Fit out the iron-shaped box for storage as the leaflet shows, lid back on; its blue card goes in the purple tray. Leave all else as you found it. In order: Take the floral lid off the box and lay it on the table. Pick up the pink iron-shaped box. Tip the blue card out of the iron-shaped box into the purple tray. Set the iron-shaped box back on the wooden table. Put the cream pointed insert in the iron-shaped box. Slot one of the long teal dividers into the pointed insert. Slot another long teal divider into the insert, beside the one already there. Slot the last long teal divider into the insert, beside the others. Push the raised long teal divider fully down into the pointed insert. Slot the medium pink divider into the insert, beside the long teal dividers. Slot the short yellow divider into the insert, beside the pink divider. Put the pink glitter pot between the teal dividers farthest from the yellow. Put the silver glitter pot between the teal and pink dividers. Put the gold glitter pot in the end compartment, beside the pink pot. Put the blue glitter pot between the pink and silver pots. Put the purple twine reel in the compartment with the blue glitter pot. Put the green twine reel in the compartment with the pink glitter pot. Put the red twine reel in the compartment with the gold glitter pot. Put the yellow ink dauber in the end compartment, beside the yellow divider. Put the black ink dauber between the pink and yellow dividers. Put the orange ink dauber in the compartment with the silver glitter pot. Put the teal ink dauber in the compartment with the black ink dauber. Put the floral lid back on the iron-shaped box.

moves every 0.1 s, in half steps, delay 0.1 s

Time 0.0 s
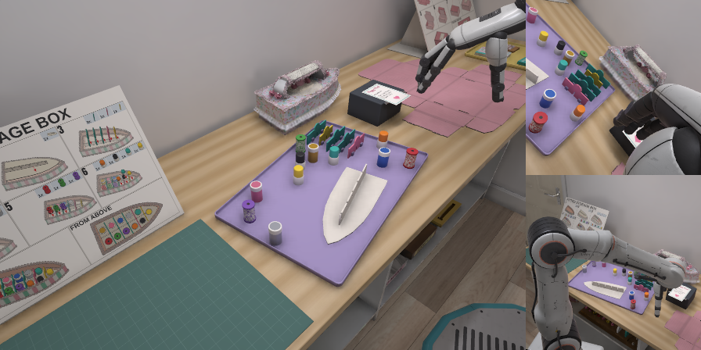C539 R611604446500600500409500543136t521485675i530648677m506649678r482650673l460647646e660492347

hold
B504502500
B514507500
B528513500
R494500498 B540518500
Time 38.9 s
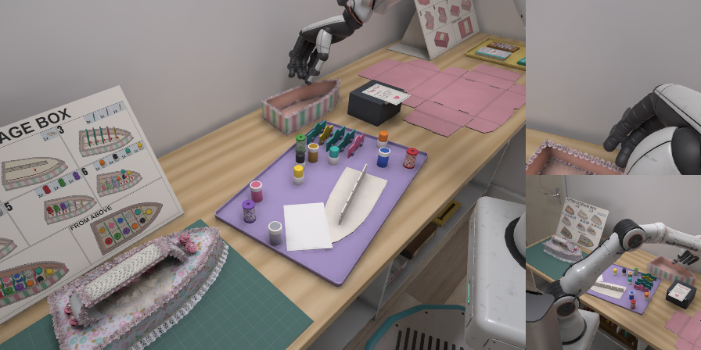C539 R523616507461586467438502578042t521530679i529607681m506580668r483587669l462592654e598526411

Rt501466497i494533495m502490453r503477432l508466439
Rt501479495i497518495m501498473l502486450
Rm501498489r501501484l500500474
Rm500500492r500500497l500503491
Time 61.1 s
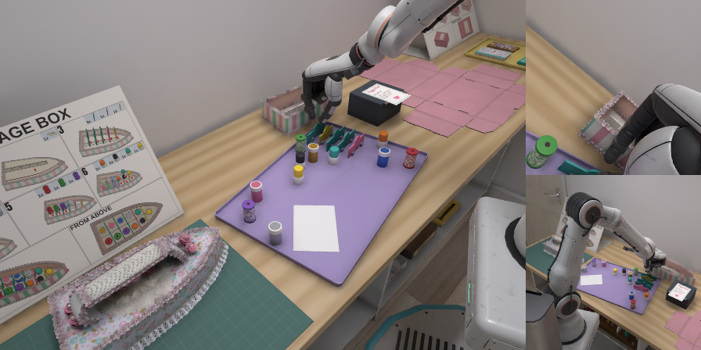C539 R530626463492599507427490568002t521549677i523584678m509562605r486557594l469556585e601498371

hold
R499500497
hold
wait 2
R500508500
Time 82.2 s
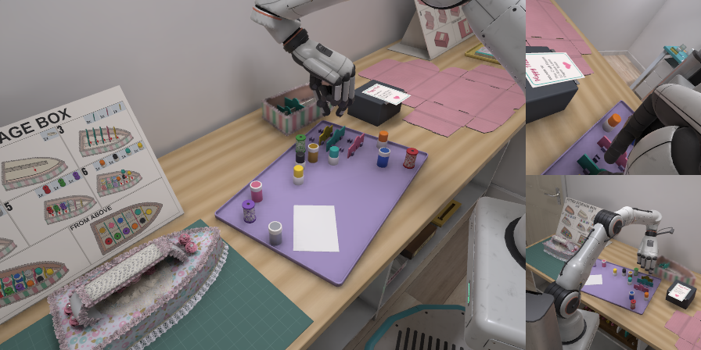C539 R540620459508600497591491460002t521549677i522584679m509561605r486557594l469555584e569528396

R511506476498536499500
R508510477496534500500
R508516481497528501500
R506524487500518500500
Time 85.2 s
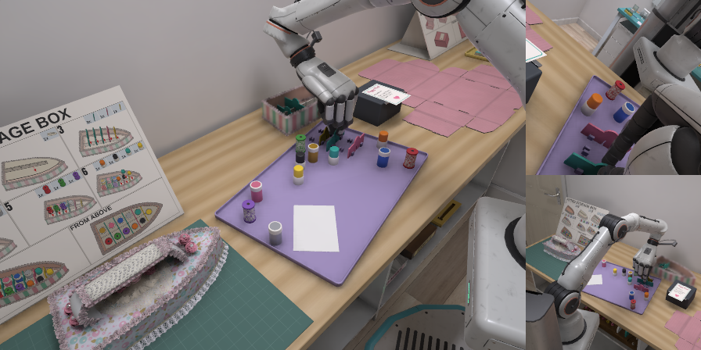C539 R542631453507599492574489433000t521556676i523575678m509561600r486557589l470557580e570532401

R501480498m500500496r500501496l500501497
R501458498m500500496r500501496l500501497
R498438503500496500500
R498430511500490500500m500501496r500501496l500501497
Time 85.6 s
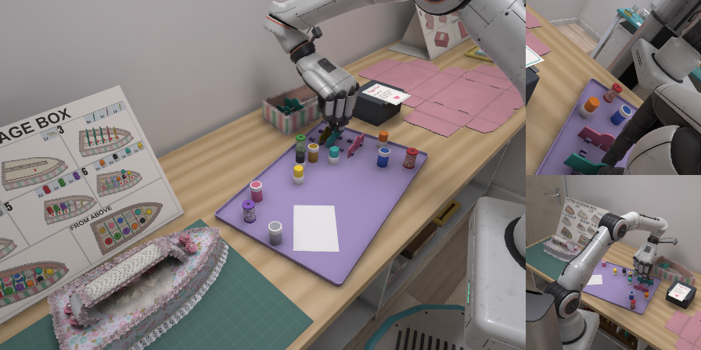C539 R542627453507599492574490433000t521556676i523575678m509561594r486558584l470558576e570531400

R493444522501480498500
R488464533501470498500
R484484540499464497500m500502498r499502499
R484492542501462498500
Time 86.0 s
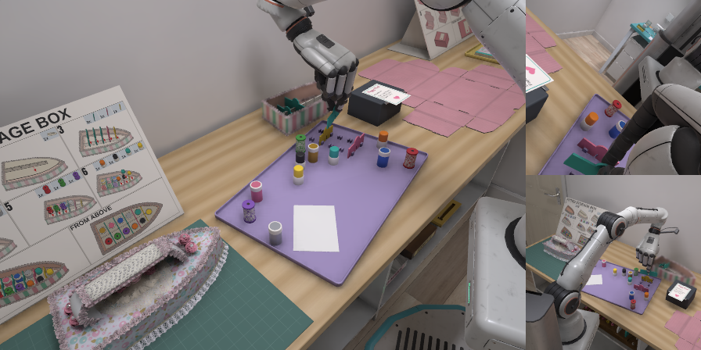C539 R540615458508600494583490444000t521556676i523575678m509562590r486559580l469559573e570530399

R486496541501462498500
R486494541503462499500
R484496542503462499500
R485494545502462501500
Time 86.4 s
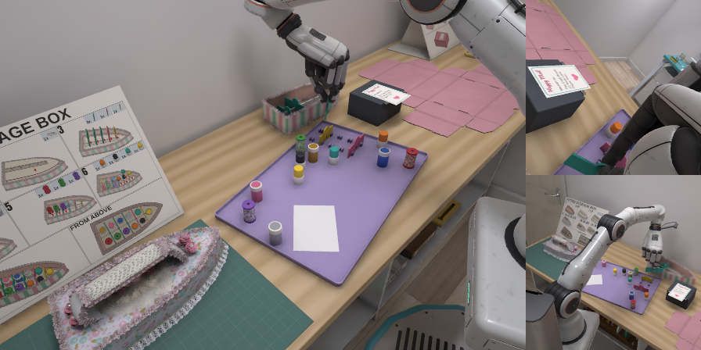C539 R537613467510599496595489470000t521556676i523575678m509564589r485560580l469559573e566534399

R485494545502460501500
R484494542503462499500
R483494541503462499500
R483494544504462500500
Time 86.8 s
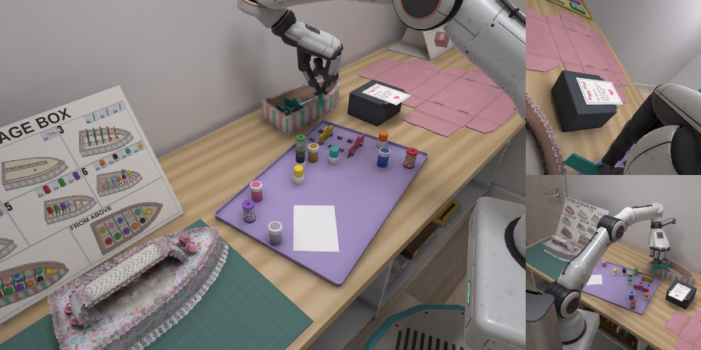C539 R533612477510599498599490497000t521556676i523575678m509564589r485560580l469559573e564536399

R484492542503462502500
R484494542503460502500t502512496r500501499
R485494545503460502500
R484498542502462501500
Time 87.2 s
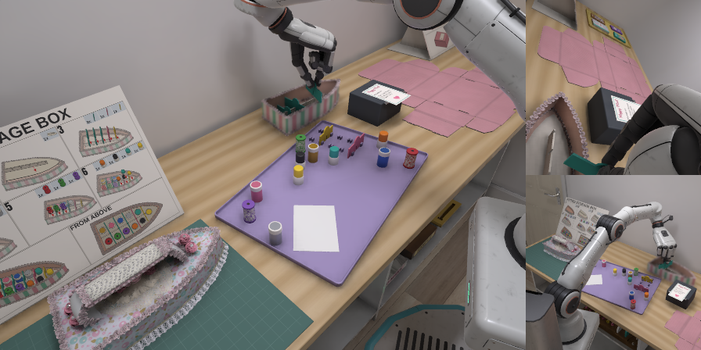C539 R530611487510599502596490526000t521556676i523575678m509564589r485560580l469559573e564535398

R487500539502464501500
R487506535503470502500
R493514526503476502500
R495520516502484501500
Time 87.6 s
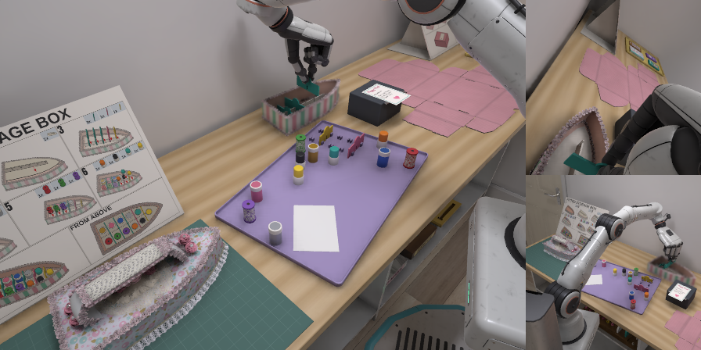C539 R526612495509599504586490550000t521556676i523575678m509564589r486561580l469559573e565534398

R497514508
hold
hold
hold
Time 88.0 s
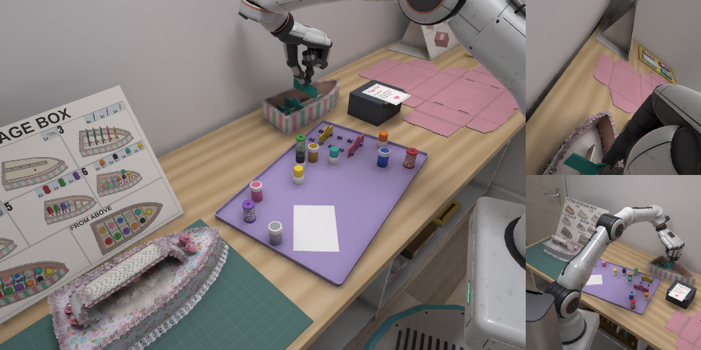C539 R526615498509599505583490555000t521556676i523575678m509564589r486561580l469559573e565534398

R499498497503500499500
R499502497
R502510497501502498500
R504520498
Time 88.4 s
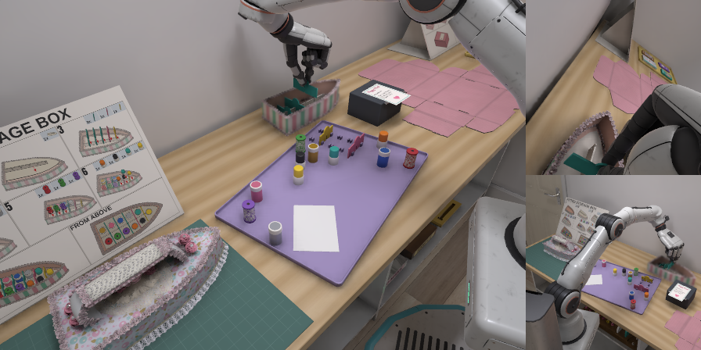C539 R525615498509599506583489555000t521556676i523575678m509564589r486561580l469559573e565533398

R501530498
R502532497
R502534497
R502532497
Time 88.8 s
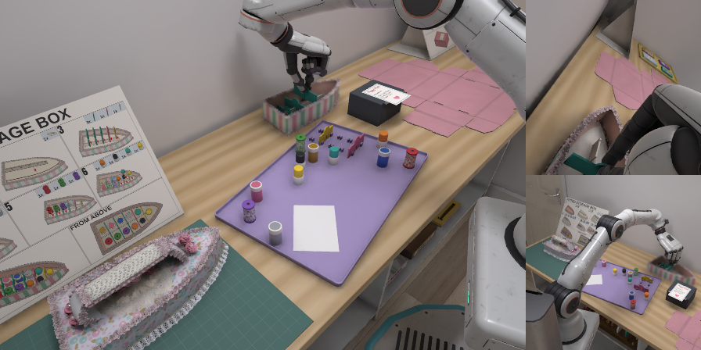C539 R526622498510599506583489555000t521556676i523575678m509564589r486561580l469559573e564536399

R502528497
R501520498
R501510498
R501504498
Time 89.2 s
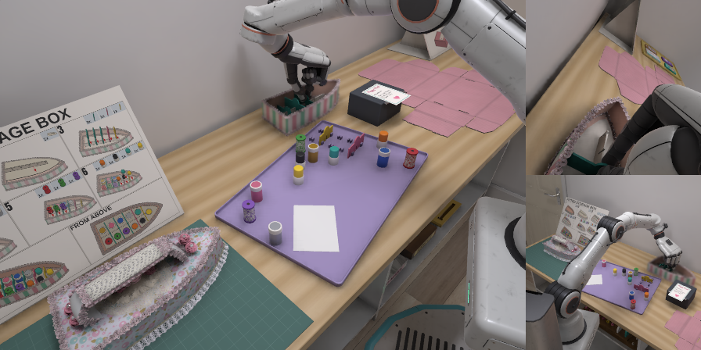C539 R526628497510599506583488555000t521556676i523575678m509564589r486561580l469559573e563537399

hold
hold
Rt502509497i502491497
Rt501503499i501497499
Rt500499500i500501500
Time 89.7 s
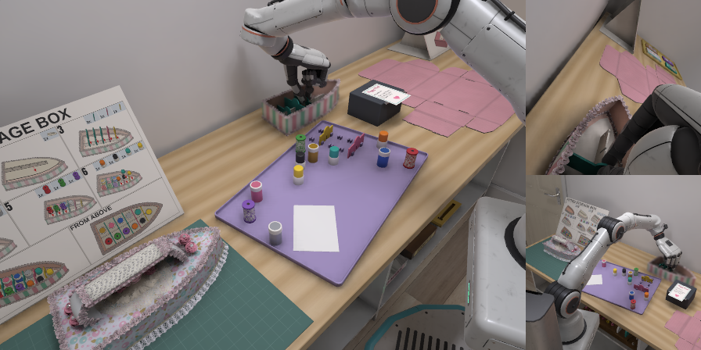C539 R526629497510599506583489555000t522556676i524575678m509564589r486561580l469559573e563538400

Rt500499500
Rt500498500i499502500
Rt500498500i499502500
Rt500495500i499507500m500499502r500499502l500499502
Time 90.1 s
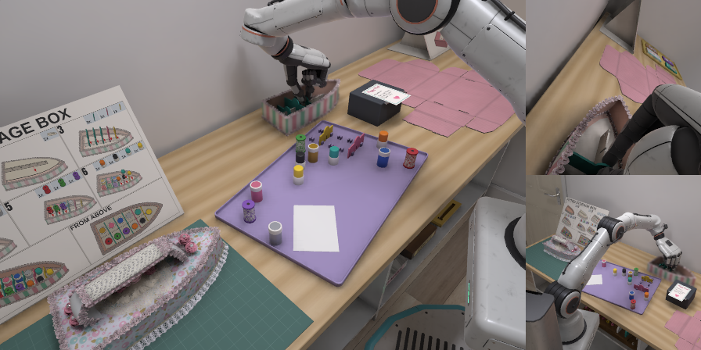C539 R526629497510599506583489555000t521554676i523577678m509564589r486561580l469559573e563538400

Rt500495500m500500503r500498506l500499504
Rt500497500m500498510r500498505l500498504
Rm500499506r500498509l501498508
R501496498m499499510l501498506
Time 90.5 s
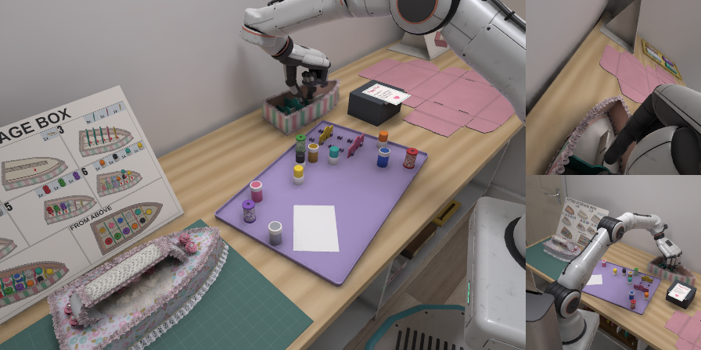C539 R526629497510599506583489555002t521549676i522583679m509562596r486558585l469557577e563538400

R501484498m499500508r500499506l500500504
R501468498r500500503l501500502
R497452493m500500503r500500503l501500502
R487446487m500500501
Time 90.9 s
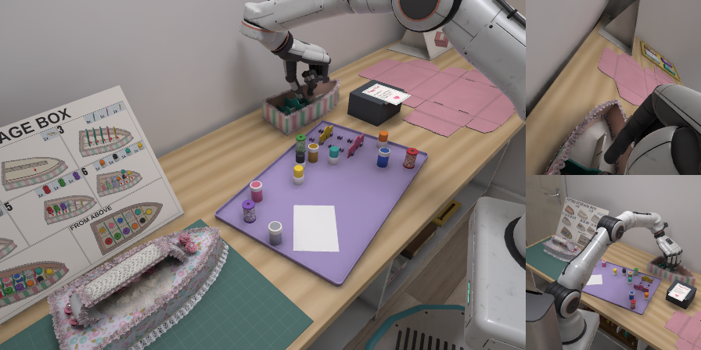C539 R526625497510599506583489555002t521549676i522584679m509562605r486557592l469556583e564537399

R473466475501498503500l500499502
R464496467
R470514473499498502500
R484518485
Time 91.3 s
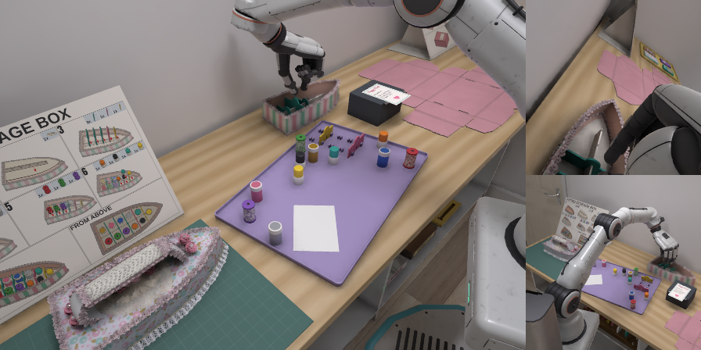C539 R519620492508599506583490555002t521549676i522584679m509562605r486557594l469555585e563534396

R496512495l501500500
R499502497
R501496498502500501500
hold
